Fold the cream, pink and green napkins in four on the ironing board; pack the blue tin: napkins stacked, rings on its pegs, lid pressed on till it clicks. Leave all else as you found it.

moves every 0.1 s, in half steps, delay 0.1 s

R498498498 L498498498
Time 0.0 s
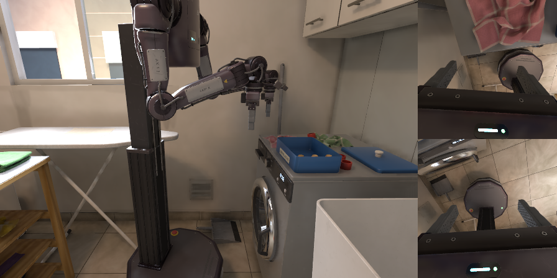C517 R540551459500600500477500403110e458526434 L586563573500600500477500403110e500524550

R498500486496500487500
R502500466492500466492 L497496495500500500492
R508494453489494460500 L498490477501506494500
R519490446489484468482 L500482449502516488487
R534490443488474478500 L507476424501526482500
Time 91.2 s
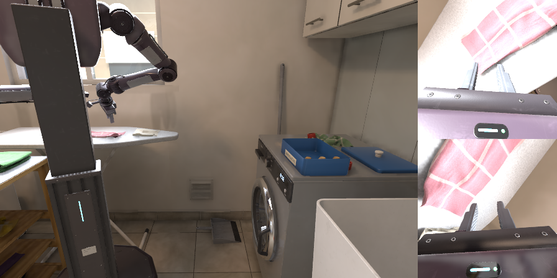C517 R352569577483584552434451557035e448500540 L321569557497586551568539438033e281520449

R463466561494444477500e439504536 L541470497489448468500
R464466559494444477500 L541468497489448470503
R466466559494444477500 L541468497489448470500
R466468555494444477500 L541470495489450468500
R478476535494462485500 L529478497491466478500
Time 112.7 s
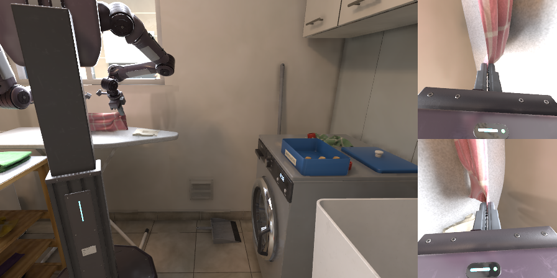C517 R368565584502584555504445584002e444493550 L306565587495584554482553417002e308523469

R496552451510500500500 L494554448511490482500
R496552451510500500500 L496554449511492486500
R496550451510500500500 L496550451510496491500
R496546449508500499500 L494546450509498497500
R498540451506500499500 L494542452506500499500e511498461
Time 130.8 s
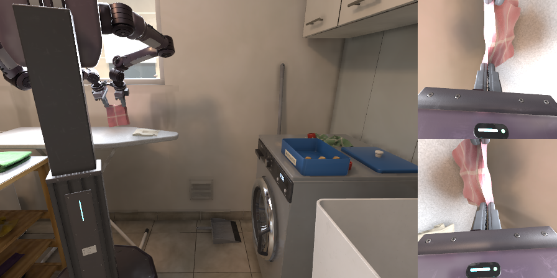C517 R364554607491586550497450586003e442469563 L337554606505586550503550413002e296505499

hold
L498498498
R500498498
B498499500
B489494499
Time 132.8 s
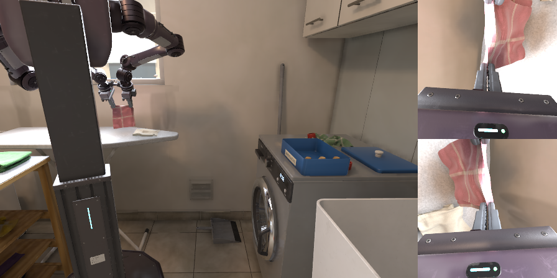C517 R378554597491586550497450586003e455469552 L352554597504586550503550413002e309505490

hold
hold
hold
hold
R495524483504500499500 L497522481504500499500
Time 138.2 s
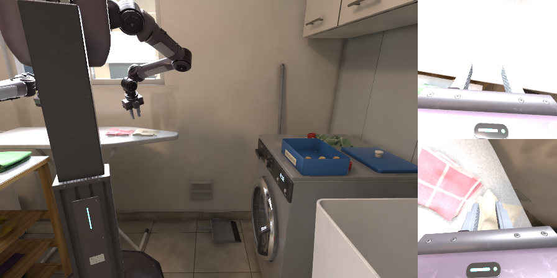C517 R390567583495591541576476561029e467487537 L296558540481584551598515512056e298520422

R513482531489528516505 L427470476500448474504
R513480531489528516500 L427470476500448474500
R509480528489526514500 L433472477498452475500
R506488515494516509500 L460480485498470486500
L485490495
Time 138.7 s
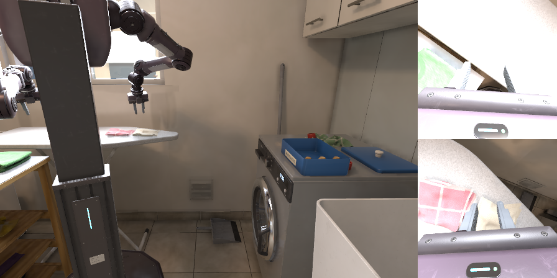C517 R393562592491594534591494541034e467486537 L278550533481589541583492555060e326526431

L494496497502498500500
R499496496 L498498498502500500500
R500498498500500500500 L500498498
R500498498
hold
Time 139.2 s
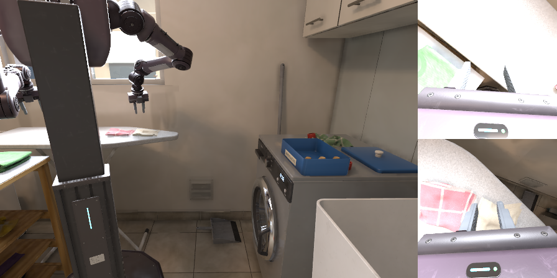C517 R393562592491594533591495541034e467486537 L277550533481589541582492556060e326526433

R498498498
B500499498
B500497492
B500494484
B501490475
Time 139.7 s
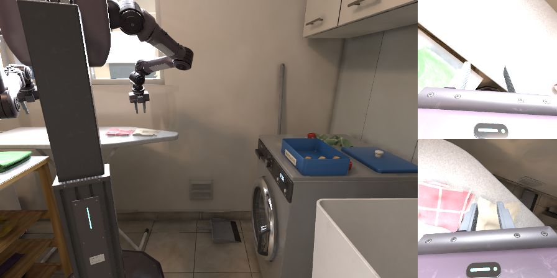C517 R395562592491594534592495539034e469486537 L279550535482589541583492555060e327526434

B502487467
B502484460
B502481453
B502479446
B502477440
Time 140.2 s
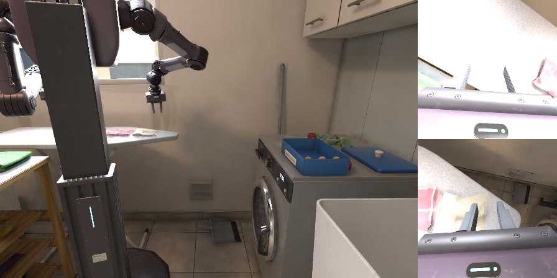C517 R424562592496594534597495525034e486486528 L300550554488589544590492542060e332526445

B502474435
B502472430
B502471426
B502470423
B502469421
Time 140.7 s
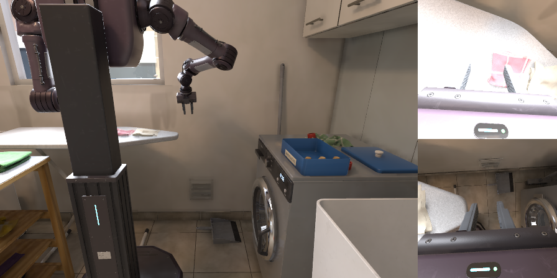C517 R474562582505594534600495499034e516486504 L345550577500589545598492517060e346526463

B502468419
B502468418
B502468419
B501468420
B501469422
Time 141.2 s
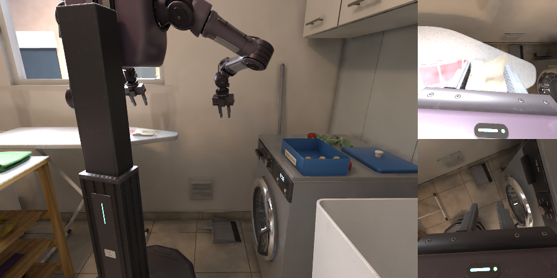C517 R528562554515594531595495469034e544486467 L402550589514589543599492486060e368526480

B502470425
B502472429
B502474433
B502476438
B502478444
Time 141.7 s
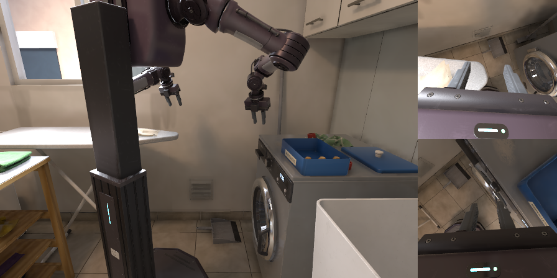C517 R565562515523594526583495444034e557486427 L455550583525589538591492459060e393526488

B502481451
B502484457
B501486464
B501489473
B501493481
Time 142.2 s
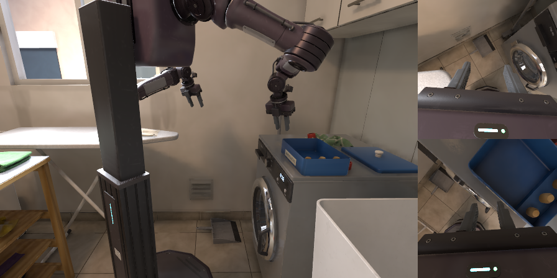C517 R582562488527594521572495431034e560486400 L485550573531589533583492445060e409526490

B501496489
B500499495
B501502495
B503504488
B505506479
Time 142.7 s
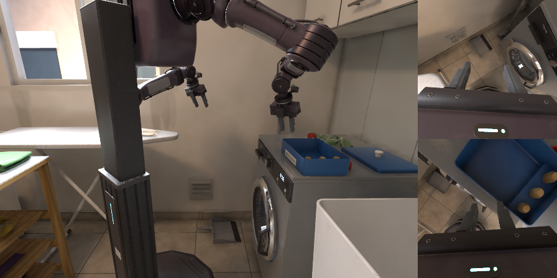C517 R585562482528594520569495428034e559486394 L490550572532589532581492442060e413526490

B507508470
B508511463
B510513456
B512515450
B513516444
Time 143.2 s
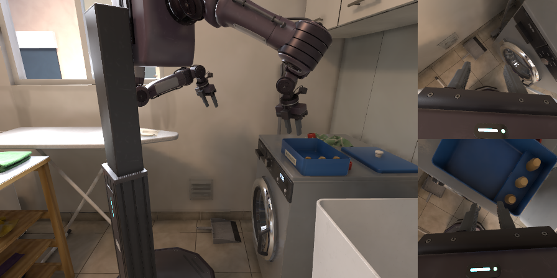C517 R588562470531594516559495419034e552486387 L507550571536589527572492431060e418526501

B514517439
B515519433
B517520429
B518521425
B518522423
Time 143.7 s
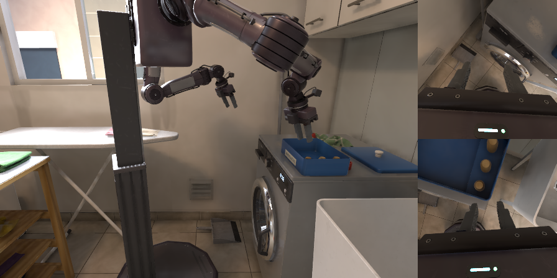C517 R590562447534594508537495407034e534486376 L536550565542589517553492415060e432526518

B518522420
B519522419
B520523418
B520523418
B519523419
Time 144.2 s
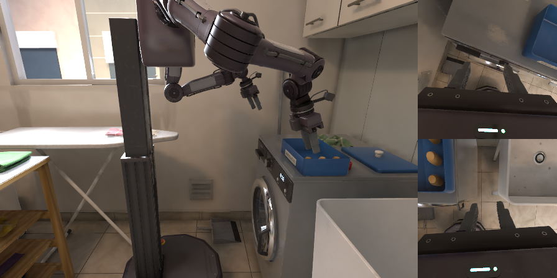C517 R583562419535594497507495400034e509486368 L568550548545589504524492403060e454526535

B518522421
B518522423
B518521426
B517520430
B515518434
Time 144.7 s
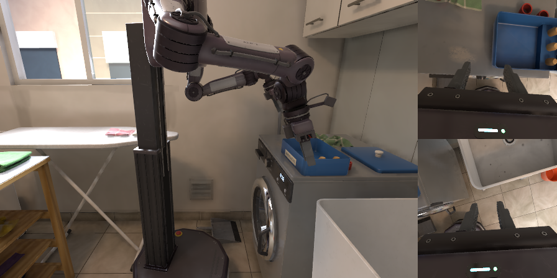C517 R570562395532594487477495403034e483486368 L593550523544589490495492400060e481526544

B514517438
B513516444
B511514451
B509512458
B508510465
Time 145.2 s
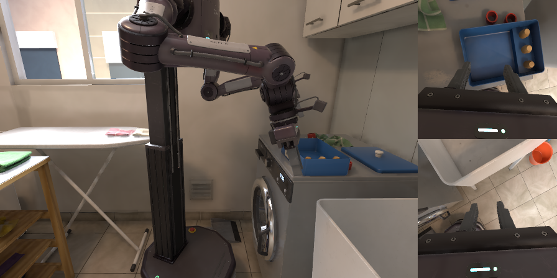C517 R555562380529594481457495410034e464486373 L606550500541589481474492404060e502526545

B506509472
B504506479
B503504487
hold
hold
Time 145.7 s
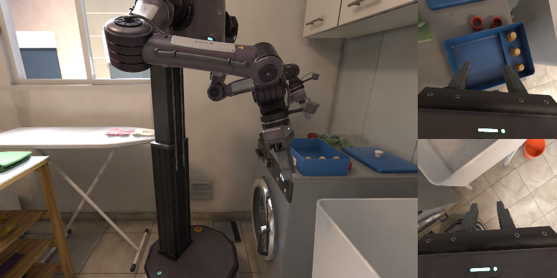C517 R549562376527594478450495414034e457486377 L609550491539589478466492406060e510526544

hold
hold
hold
hold
R496498497 L520508540502496502500
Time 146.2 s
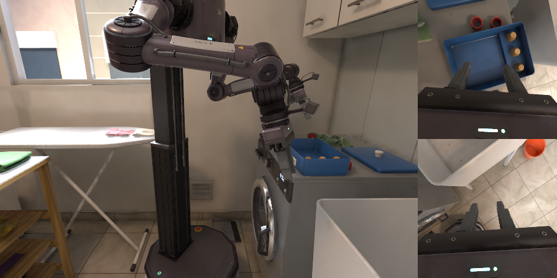C517 R549562376527594478450495414034e457486377 L609550491539589478466492406060e511526544

R493498493500502500500 L538518577505490505500
R491498492 L544522590505488507500
R491498492500502500500 L544520590505488507500
R491498492500502500500 L544520589505488505500
R491498492500504500500 L544520590505488505500
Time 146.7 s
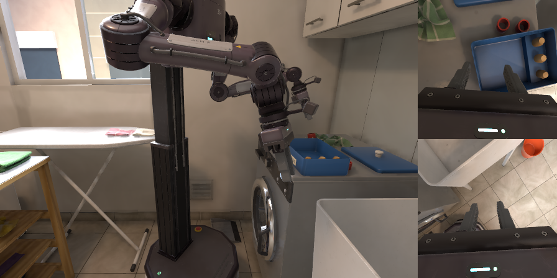C517 R548562373527594478448495414034e455485376 L619555511536592485475494403060e512526536

R491498492 L544520590505488505500
R491498490 L544520590505488505500
R491498490498502500500 L544520590507488505500
R491498492 L544520589507488505500
R489498492500502500500 L544518590505488505500
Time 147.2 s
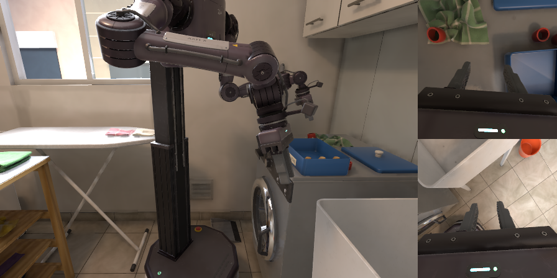C517 R546562370526594477446494416034e454484376 L631561535532594493486498401060e524526535

R489498490 L544518590505488505500
R491498490500502500500 L544520589505488505500
R491498490500504500500 L542520586505488505500
R491498490 L542518588507488505500
R491498492500502498500 L539516582507490505500
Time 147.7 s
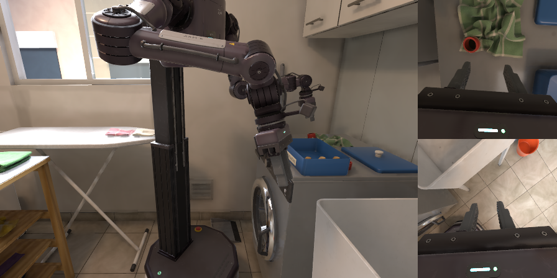C517 R544562367526594477444495417034e452482376 L643567559527596501497502400060e538523543

R495498495 L524510551504494503500
L505502517
L496498501500498500500
hold
hold
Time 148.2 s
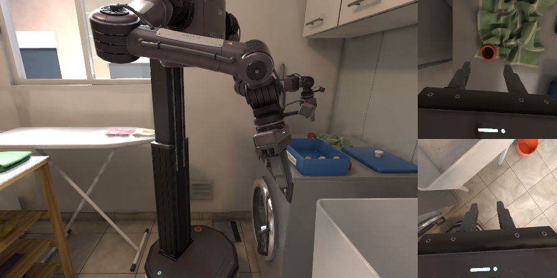C517 R543562366526594477444495417034e451482376 L648569569525597504501504400060e546520549

R498498502
hold
L500500500
hold
L498498500
hold
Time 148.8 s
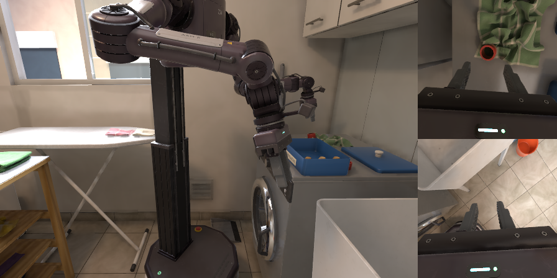C517 R543562366526594477444495417034e451481376 L648569568525597505501504400060e546520549

hold
L512532502497502508500
L526564504495502515500
L534576506495500519500
L530570505495500517500
L516542503496500512500
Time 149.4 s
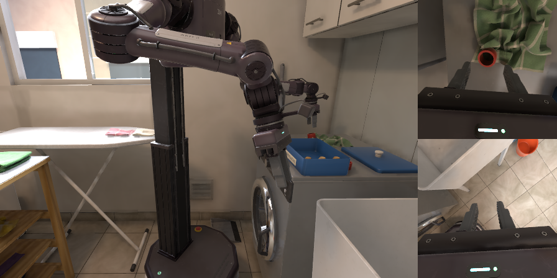C517 R543562366526594477444495417034e451482376 L653580569515599502500501400060e556515552

hold
hold
hold
L496498499
hold
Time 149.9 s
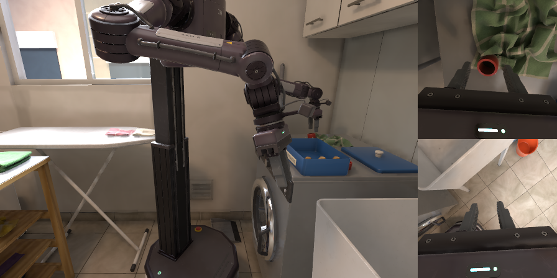C517 R543562366526594477444495417034e450481376 L655586569510599500500500400060e563510553

L500508500
L498526502
L496542501
L496546499
L496534499
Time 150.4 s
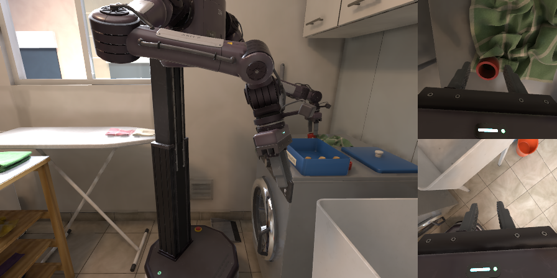C517 R543562366526594477444495417034e450481376 L655592569510599500500500400060e565508554

L496516501
hold
hold
L496496499500500500477
hold
hold
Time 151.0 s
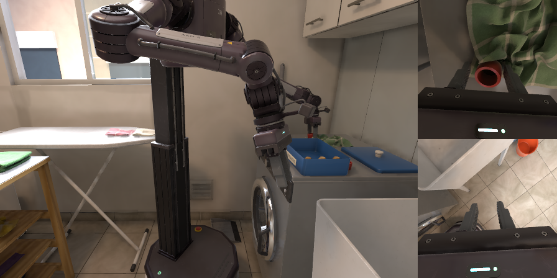C517 R543562366526594477444495417034e450481376 L655597569510599500500500400060e567506554

hold
hold
hold
hold
L496498499500500500492
hold
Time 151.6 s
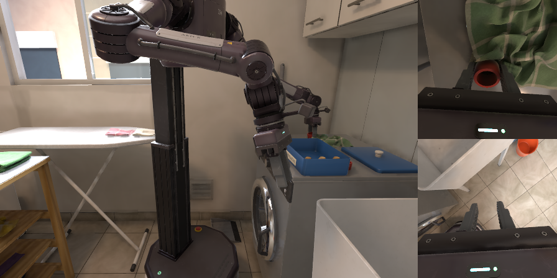C517 R543562366526594477444495417034e450481376 L655597569510599500500500400044e567506554

hold
hold
hold
L496496499
L494494499
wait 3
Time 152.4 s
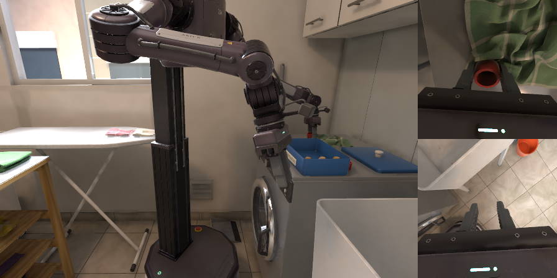C517 R543562366526594477444495417034e450481376 L655596569510600500500500400044e567507554

L500454500
L498412500
L494400497
L494408489
L496430465
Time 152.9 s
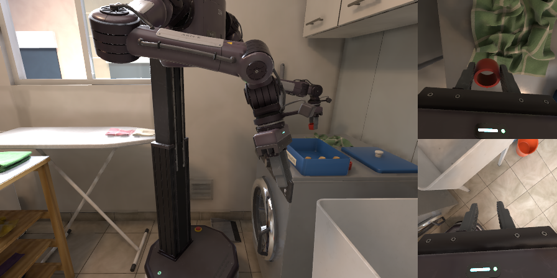C517 R543562366526594477444495417034e450481376 L655579569511599500500500400044e561511553

R498500500 L496458439
L496480414
L495494398
L494500391
L494500391
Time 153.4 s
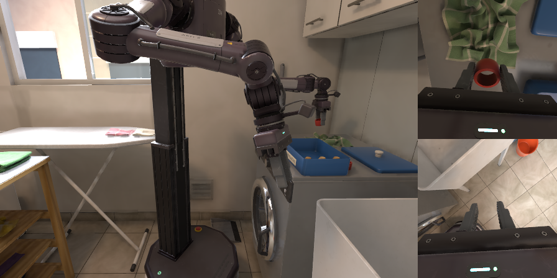C517 R543562366526594477444495417034e450481376 L654572547510600500500500400044e558514545

L496500394
L496500394
L496502394
L495508398
L497526420
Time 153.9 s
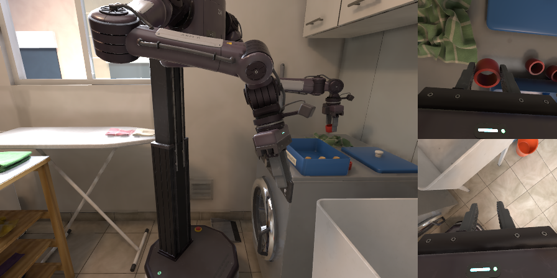C517 R543562366526594477444495417034e450481376 L654573518510600500500500400044e559514536

L497548445
L496574473
L497590491
L498582502
L499558504500500498510
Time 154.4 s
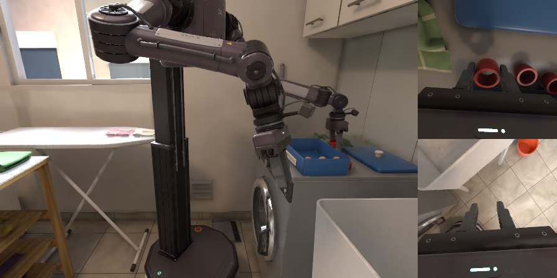C517 R543562366526594477444495417034e450481376 L654591507510600500500500400044e564510530

L497528504
hold
hold
hold
hold
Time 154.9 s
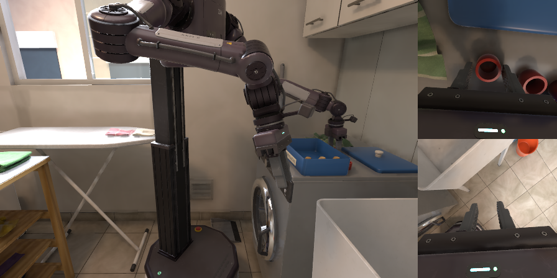C517 R543562366526594477444495417034e450481376 L654596507510599500500500400054e567507529

hold
L498498502
hold
L498476502
L498436502
L496408501
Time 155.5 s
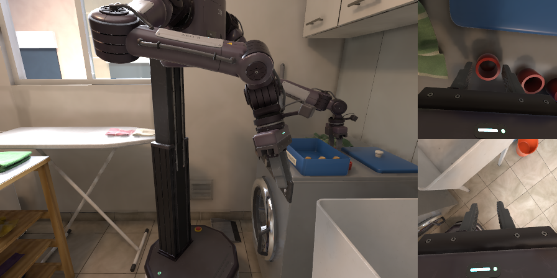C517 R543562366526594477444495417034e450481376 L654593507510599500500500400054e566508530

R499498504 L494402501
R510496514498498500500 L490412488500506500500
R526492527498494500500 L483428469500516498500
R546490542498488502500 L472444447501528494496
R563486557498482502500 L463460429504540490500
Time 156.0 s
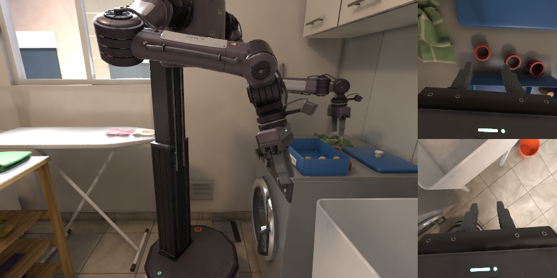C517 R547561370527593477447495416034e453483376 L652570502513599500492501400054e559513531

R572484567496480499500 L457470416504546488493
R576484570496480499500 L454474411504548487500
R577482572496478499500 L452474411504548487497
R577482574496478499500e584514520 L452472409504548488500
R575484573496480499500 L454472409504548488497
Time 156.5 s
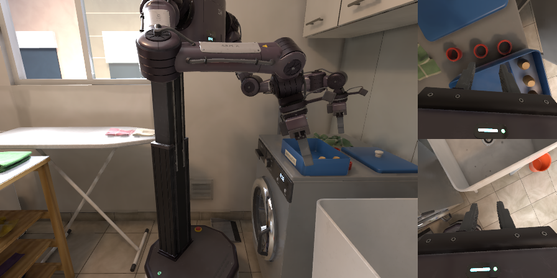C517 R567557388531593480464492407034e471491380 L640562478523597496451508413044e552517529

R577482572496480499500 L454474409502548488500
R575482571496478499500 L452474409502548488496
R575482571496478499500 L452472409504548488500
R575482571496480499500 L452472409504548488500
R575482571496480499500 L452472409504548488500
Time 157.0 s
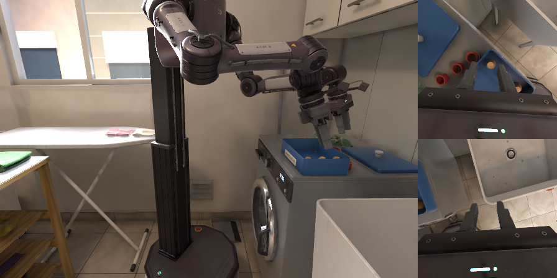C517 R588553408535592483484488402034e492493388 L628555452531594488419519445037e550517525

R557486556496484499500 L461478431502536490500
R526492529498492500500 L481488468
R503496507 L495496495500504500497
hold
hold
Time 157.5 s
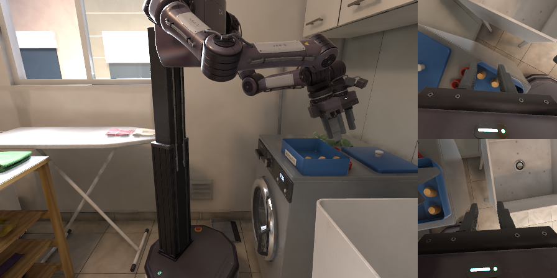C517 R598551417536592484493486401034e504491396 L622551440532593482410524464037e551515521

hold
hold
hold
hold
hold
hold
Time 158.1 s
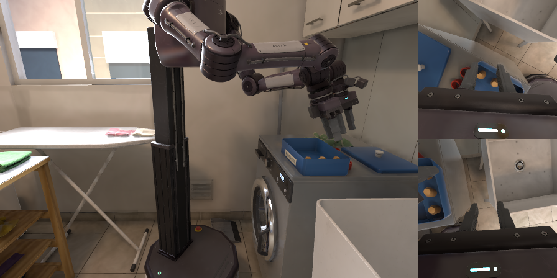C517 R598551417537592484493486401034e504491396 L622551440532593482410524463034e551515521

hold
L499500504
R496498499
hold
R498498502
hold
B500500501
B501501506
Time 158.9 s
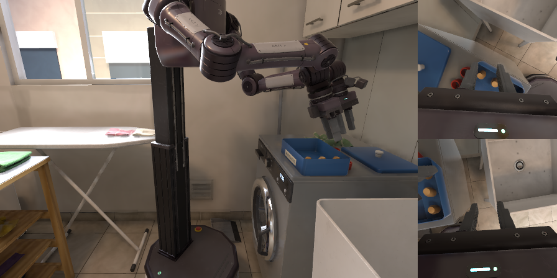C517 R598551417537592484493486401034e504491395 L622551440532593482410524463034e551515521

B503503516
B505506529
B507509540
B509511550
B510513559
